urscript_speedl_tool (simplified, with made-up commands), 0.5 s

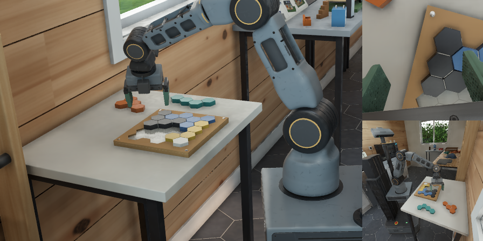R -136 577 1604, 2 95 33, 100 0 -7, 93. Camera 654, -3 37 93, 100 7 0

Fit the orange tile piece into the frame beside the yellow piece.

speedl(in_tool([0.185, -0.137, 0.082, -0.04, 0.02, 0.14]), a=5)
rq_move(2)
